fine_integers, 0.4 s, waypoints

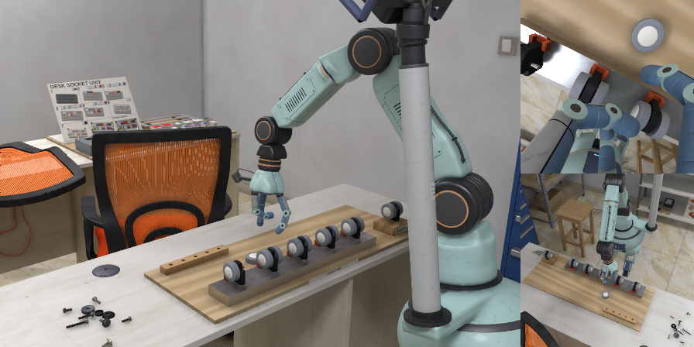R 431 141 142, -5 17 -98, -10 -98 -17, 60, tips 0 24 113, 39 22 146, -39 22 146. Base. Camera -651 1129 748, 71 -64 -30, -67 -75 2
43139,14072,14177,-29671,1436,901,5971,0,2353,11348,3932,2220,14631,-3907,2209,14628,0,0,0

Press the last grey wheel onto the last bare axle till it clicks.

47062,13725,11049,-34838,2968,1376,6022,0,2350,11149,3935,2224,14626,-3908,2214,14623,-12,1,1
